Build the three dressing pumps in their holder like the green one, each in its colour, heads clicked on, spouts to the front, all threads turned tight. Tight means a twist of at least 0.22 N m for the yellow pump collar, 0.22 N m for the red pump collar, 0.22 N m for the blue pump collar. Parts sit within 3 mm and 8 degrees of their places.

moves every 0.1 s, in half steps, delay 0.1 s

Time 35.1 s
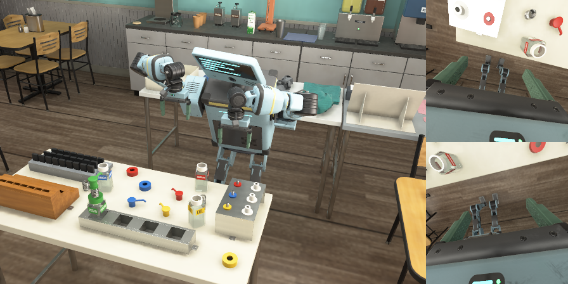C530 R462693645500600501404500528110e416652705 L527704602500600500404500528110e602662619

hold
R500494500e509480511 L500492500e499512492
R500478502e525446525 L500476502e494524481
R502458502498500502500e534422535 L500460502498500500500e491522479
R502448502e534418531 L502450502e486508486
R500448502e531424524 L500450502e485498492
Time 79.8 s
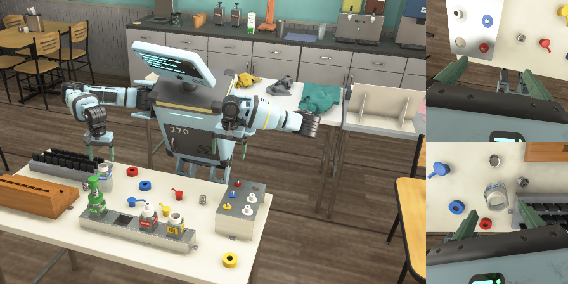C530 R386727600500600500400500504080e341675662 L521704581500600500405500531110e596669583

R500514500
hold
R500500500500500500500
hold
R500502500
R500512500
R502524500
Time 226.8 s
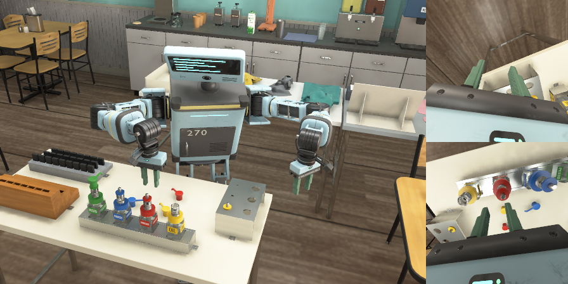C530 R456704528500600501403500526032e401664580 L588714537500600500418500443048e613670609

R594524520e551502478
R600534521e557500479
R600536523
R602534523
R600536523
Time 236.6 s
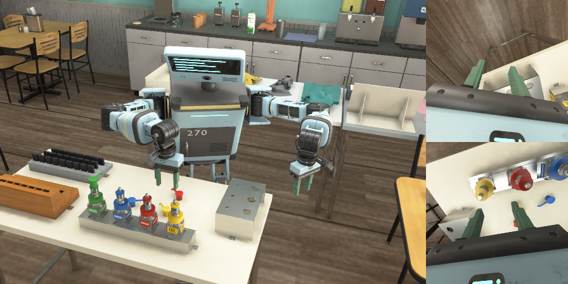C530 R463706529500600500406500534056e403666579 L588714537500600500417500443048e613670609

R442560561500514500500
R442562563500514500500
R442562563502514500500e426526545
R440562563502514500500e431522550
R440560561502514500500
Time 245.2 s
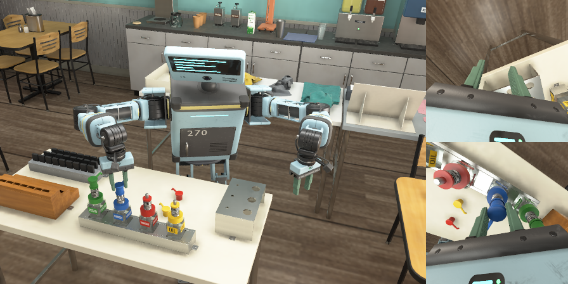C530 R421713534500600500409500459034e376674595 L588714537500600500418499443048e613670609

R500506500
R500500500
R500496500
hold
hold
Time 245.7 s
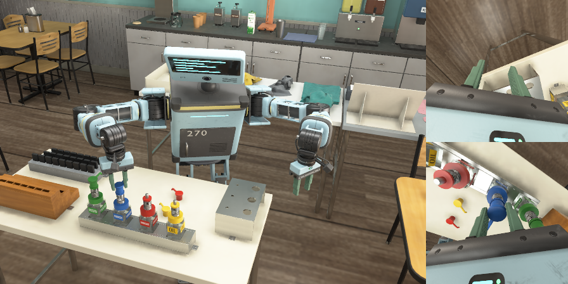C530 R421713534500600501409500459034e377674595 L588714536500600500418500443048e613670609

hold
hold
R500504500
R500508500500500500519
hold
hold
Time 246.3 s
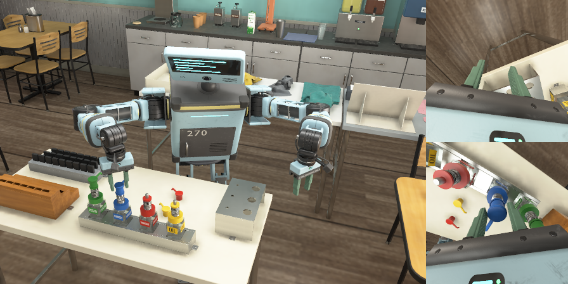C530 R421714534500600501409500459053e377674595 L588714537500600500418500443048e613670609

hold
R500498500
R500486500
R502470502500500500503e504482501 Le500498500
R505450505e506472503
R511436511500502500500
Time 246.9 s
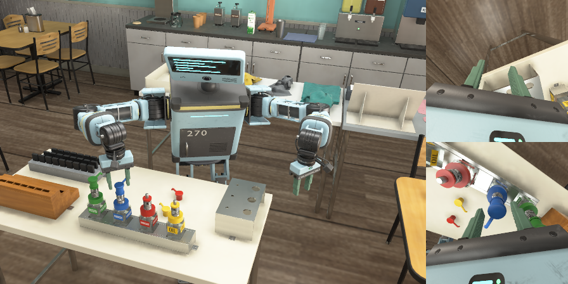C530 R421710534500600501409500459055e377672595 L588714536500600500418500443048e613670609

R525448527500506500500
R543472544500510500500
R553506555500510500500
R559534562500510500500
R560550564500512498500
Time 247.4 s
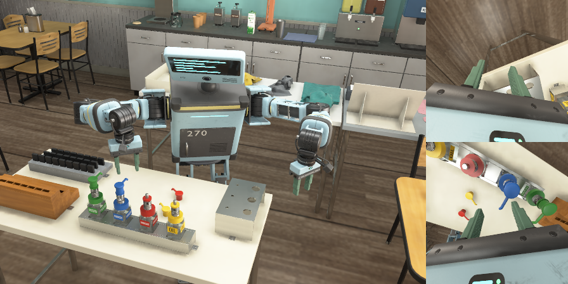C530 R431702545499600500406499465056e377669596 L588714537500600500418500443048e613670609

R562556564502512498500
R559562560502510498500e503510494
R557570558500510500500e505512491
R553572557500510500500e510512487
R553572557502510498500
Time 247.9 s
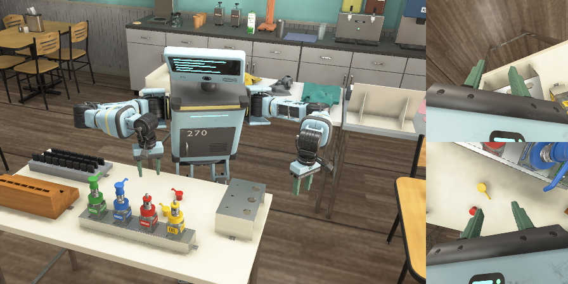C530 R446717560499600500403499474056e378671595 L588714537500600500418500443048e613670609

R553570555502510498500
R553574555500510500500
R553572555500510500500
R553570555500510498500
R550568553500510498500
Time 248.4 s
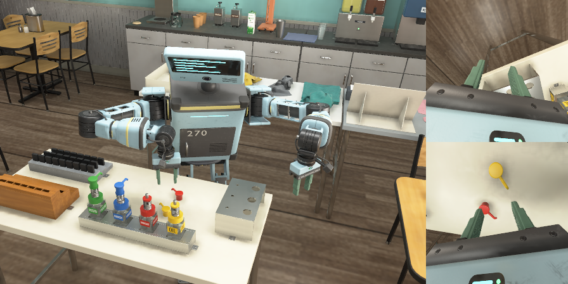C530 R462739577499600500401499485056e387679586 L588714537500600500418500443048e613670609

R544564548500508500500e545524467
R528550530500506500500 Le500508498
R512534514
R503520504
hold
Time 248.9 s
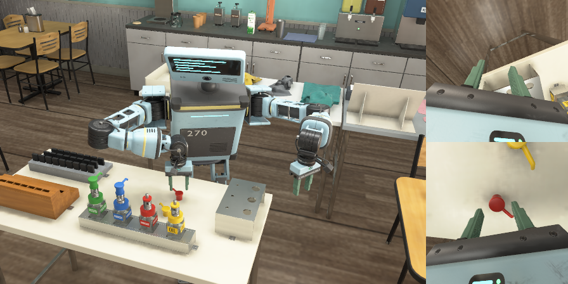C530 R470752586499600500400499490056e394684581 L588715537500600500418500443048e614671609

hold
hold
hold
R498510498
R498520498
R500522498
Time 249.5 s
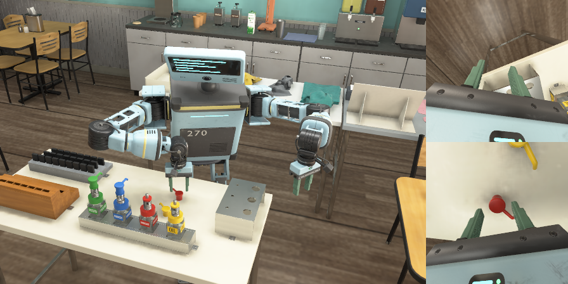C530 R470754586499600500400499490056e394685580 L588714537500600500418500443048e614671609

R500522500
R500520500
R500516500
R500510500
hold
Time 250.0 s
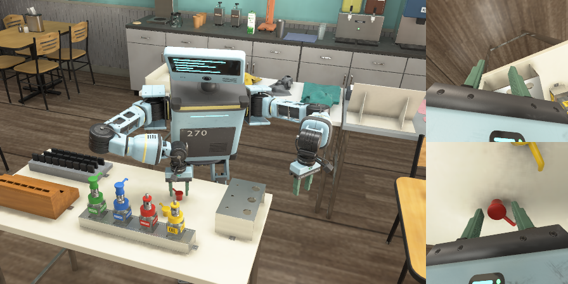C530 R470759586499600500400499490056e395688580 L588714537500600500418500443048e614671609

hold
R500498500500498500471
hold
R500500500500500500500
hold
